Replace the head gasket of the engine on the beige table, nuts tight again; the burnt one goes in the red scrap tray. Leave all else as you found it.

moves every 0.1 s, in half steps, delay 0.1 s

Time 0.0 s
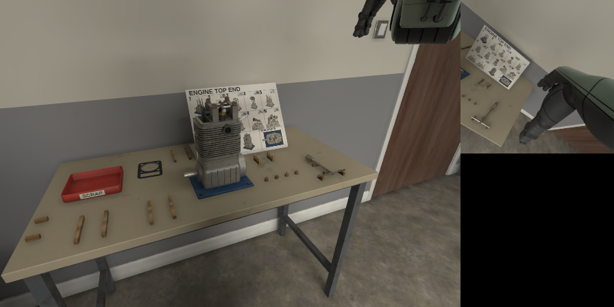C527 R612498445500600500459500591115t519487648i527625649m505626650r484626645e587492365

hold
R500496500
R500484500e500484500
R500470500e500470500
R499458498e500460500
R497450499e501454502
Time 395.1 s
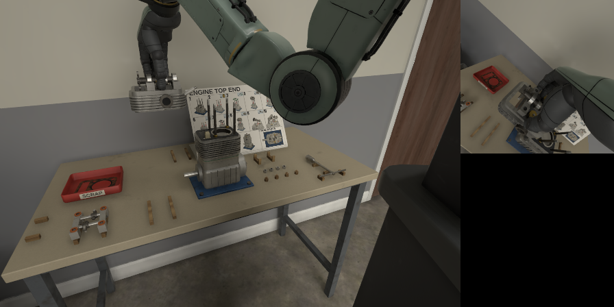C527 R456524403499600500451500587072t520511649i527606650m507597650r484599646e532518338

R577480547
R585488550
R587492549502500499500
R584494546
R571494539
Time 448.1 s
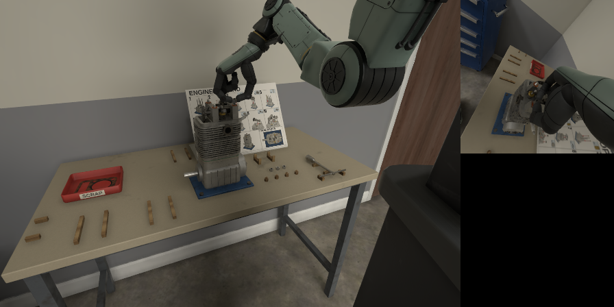C527 R504545421500600500400500493001t522541628i524569631m508554576r486552567e554516349

R501506502
hold
R500506500
R500504500
hold
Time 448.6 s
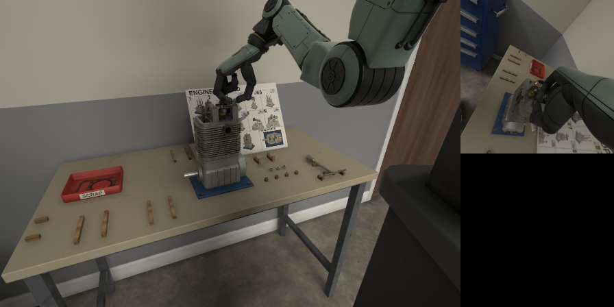C527 R504545421500600500400500493001t522541628i524569631m508554576r486552567e554516349

hold
R502504499500520500500
R502504499500544500500
R504504498500564500500
R504504498500576500500
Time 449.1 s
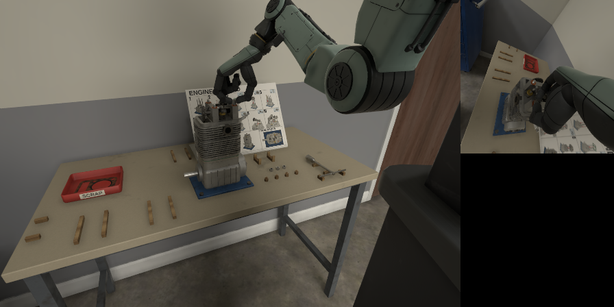C527 R504546421500600500401500516001t522541628i524569631m508554576r486552567e556517345

R504504498500576500500
R504502498502572499500
R504502498502570499500
R504502498503568501500
R503502497502566499500
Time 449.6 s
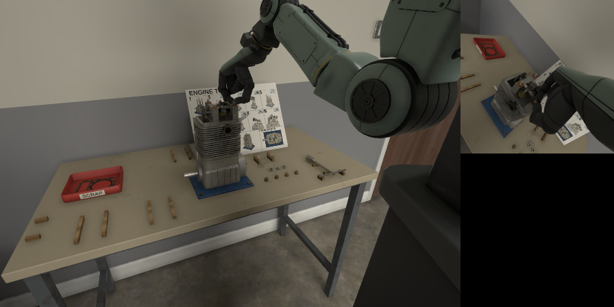C527 R505546421500600499435501576001t522541628i524569630m508554576r486552567e558520329

R503502497502564499500
R503502497500564500500
R503502497500566500500
R503502497502568499500
R503502497502570499500
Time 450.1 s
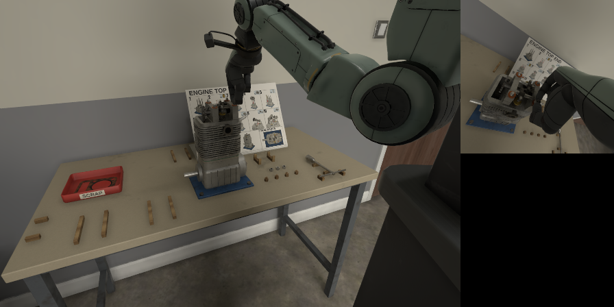C527 R505546420500600500492500600001t522542628i524569631m508554576r486552567e558521325

R501502497499572498500
R501502497499566498500
R501502497500538500500
hold
hold
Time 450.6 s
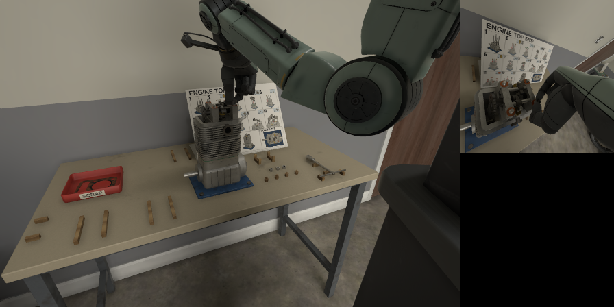C527 R505546420500600501543500590001t522541628i524569630m508554576r486552567e551519331

Rt500502500i501496498
Rt500501500i500498499
Rt500500499i500500501
Rt500500499i500501500
Rt500499500i500501500
Rt500499500i500501499
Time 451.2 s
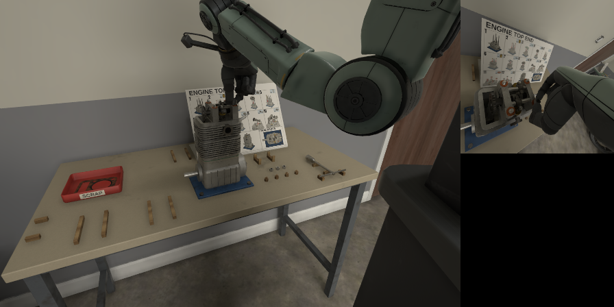C527 R506546420500600500543500590002t523540627i524570631m508554576r486552567e551519331

Rt500497500i500502499
Rt500494500i499507499m500499502r500499502
Rt500494501i499508500m500499507r500497507
Rt500497501i499505501r500497508
Rm500500507r500498508
R500492500m500500507r500499506
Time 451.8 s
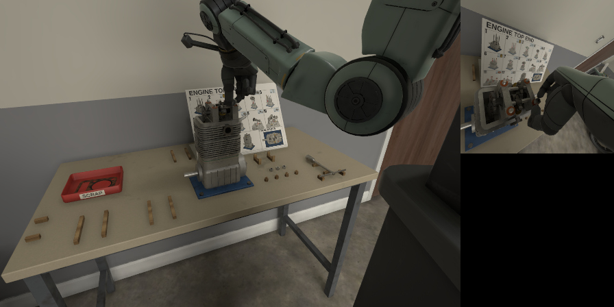C527 R506546420500600500543500591012t522534628i523578630m508552582r487549573e551519331

R500484500m500500506
R507480510496496500500r500500502
R519480524490488498500r500500501
R541488543488478497500m500500501
R558498562487468499500
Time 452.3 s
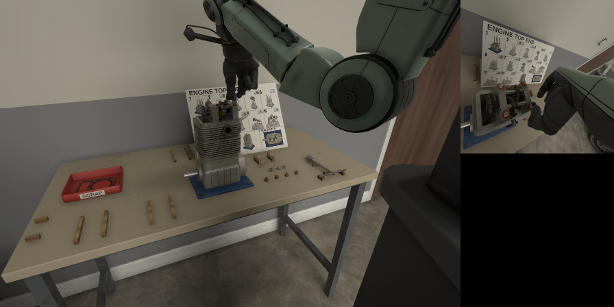C527 R507543421500600498540502592012t522534628i523578631m508552589r487548579e550519334

R572502571487462501500
R583502571490460502500
R578512564495460502500
R564532551498458501500
R540560537501456502500
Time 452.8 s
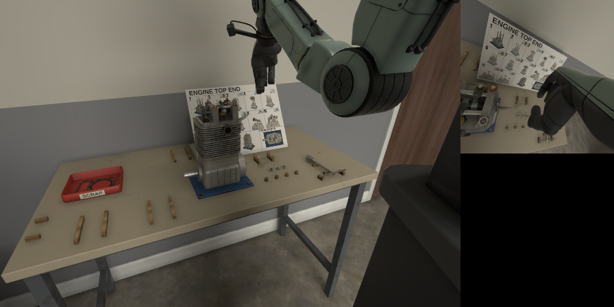C527 R527543440503599486504514599012t522534628i523578631m508552590r487548579e554517343

R519590522501456502500
R508608509502456504500
R507614501502460505500
R508614494505464507500
R512614488508468509500
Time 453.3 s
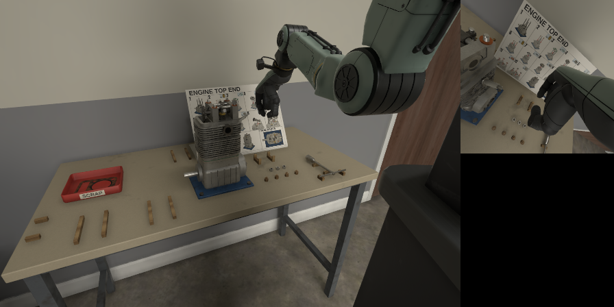C527 R533567446506599487463514592012t522534628i523578631m508552590r487548579e559518343

R517614484511474510500
R522612480513480510500
R522596480513486505500
R520574480511492504500
R511544486507496501500
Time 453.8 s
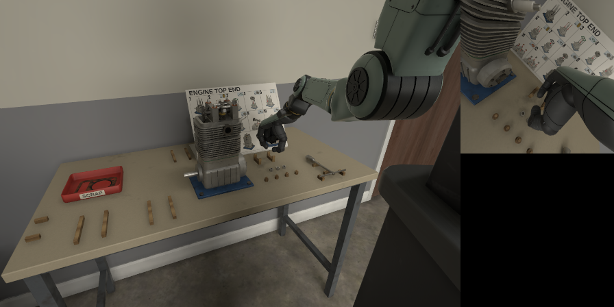C527 R538597443501600497441503581012t522534628i523578631m508552590r487548579e562519339

R503516492
hold
R500500500
hold
hold
hold
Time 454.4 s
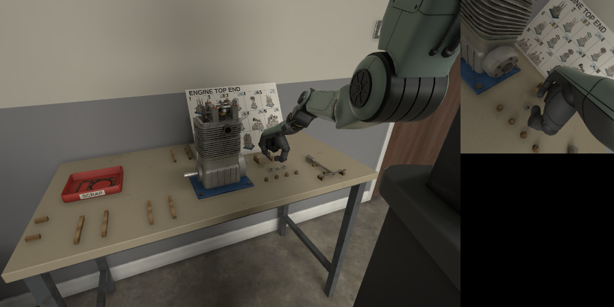C527 R540603441501600500440500580012t522534628i523578631m508552590r487548579e563519338

hold
R500512500
R500526500501502502500
R500538500
R502544499
R502540499
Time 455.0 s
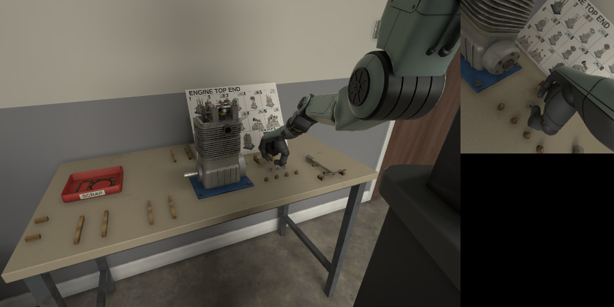C527 R540608441500600500441500580012t522534628i523578631m508552590r487548579e563518340

R502530499500502500500
R500520500
R499512498
R500504500
hold
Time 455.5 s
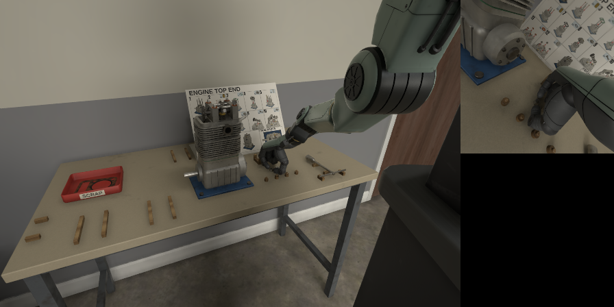C527 R540616441500600500441500581012t522534628i523578631m508552590r487548579e563517344

hold
Rt500503500i501496500
Rt500505500i501495500
Ri501495500
Ri500495500
Ri500495500
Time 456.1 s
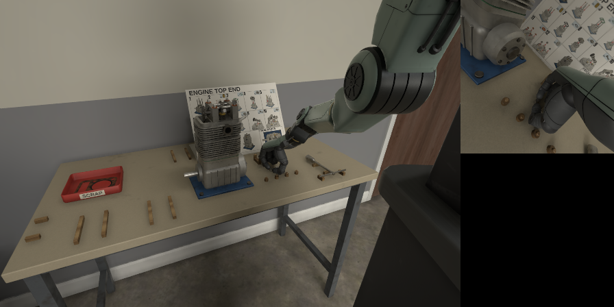C527 R540616441500600500441500581005t522539629i524573630m508552590r487548579e563517344

Rt500501500i500495500
Rt500502500i501495500
Rt500500499i500499500
Rt500502498i500498498m500500498r500500498
Rt500503498i500498498m500499496r500500496
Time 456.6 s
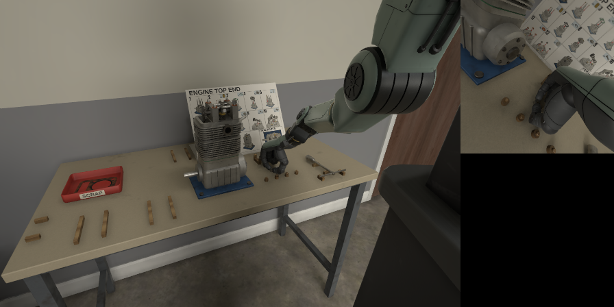C527 R540616441500600500441500581002t522539629i524568631m508552590r487548579e563517344

hold
Rt501505499i501496499m500500496r500500496
R500496500m500500496r500500497
R500490500m500500496r500500497
R496482502m500500496r500501497
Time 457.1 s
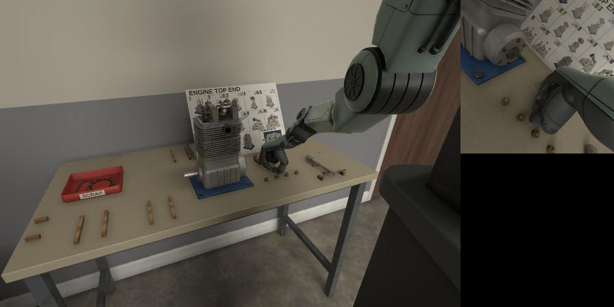C527 R540615441500600500441500581000t523541628i525568631m508552583r487548574e563518344

R494470507500498500500t500504499m500500496r500501497
R487454515503494501500
R474438525503490503500m500501497r500501497
R463426531504488505500
R459416535506486504500
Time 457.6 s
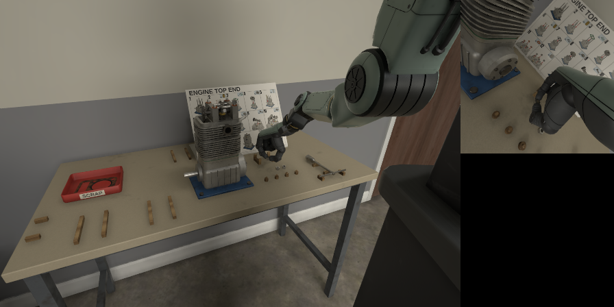C527 R536603445498600502437497578001t522541628i525568631m508552578r487550569e562518342

R455412533506484504500m500501498r500502499
R453410527507482506500
R455406522507482506500
R454406516506482504500
R453406512508482503500
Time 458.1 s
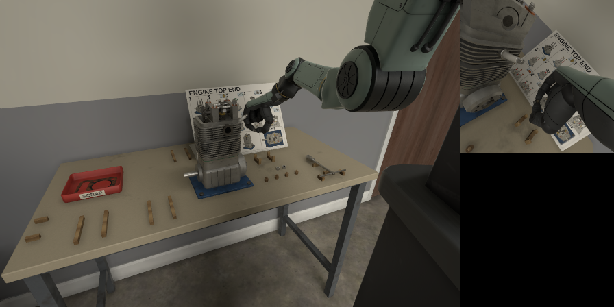C527 R524580453494599508427490567001t522541628i525568631m508554576r487552568e560517346

R455404507508482503500
R456402500507480501500
R456404495507480501500
R455412487504478500500
R453422477504476498500
